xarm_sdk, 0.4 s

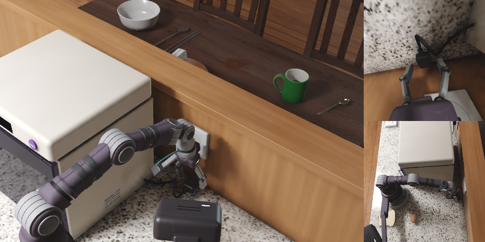R 403 -41 61, 22 1 -98, -7 100 0, 56. Camera -343 -602 1036, 59 48 -65, 64 -77 3
arm.set_servo_cartesian([402.5, -40.8, 60.6, -179.9, 12.8, -176.0])
arm.set_gripper_position(517)

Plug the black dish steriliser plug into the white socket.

arm.set_servo_cartesian([404.8, -40.1, 40.3, -179.9, 12.9, -176.0])
